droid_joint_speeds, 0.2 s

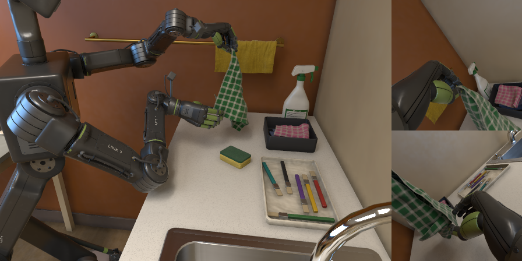R joints 48 4 -63 101 -31 -103 147, 574 -8 1057, 91 28 -30, 29 -96 -1, 25, tips 15 28 124, 21 67 126, 4 68 126, -12 67 122, -27 69 109. L joints 92 9 -61 86 17 -95 65, 632 19 1267, 58 4 -81, -80 -17 -58, 0, tips 15 -44 123, 21 -56 125, 5 -46 123, -13 -48 121, -27 -49 109. Torso joints 440. Base. Camera 205 -915 1483, 27 85 -46, 95 -30 0

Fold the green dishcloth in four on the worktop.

[0.00, 0.00, 0.00, 0.00, 0.00, 0.00, 0.00, 0.82, 0.000, 0.015, -0.002, 0.000, -0.014, 0.000, 0.000, -0.018, 0.003, 0.000, -0.012, 0.000, 0.000, -0.017, 0.000, 0.00, 0.00, 0.00, 0.00, 0.00, 0.00, 0.00, 1.00, 0.000, 0.000, 0.000, 0.000, 0.000, 0.000, 0.000, 0.000, 0.000, 0.000, 0.000, 0.000, 0.000, 0.000, 0.000, 0.000, 0.000, 0.000, 0.00]
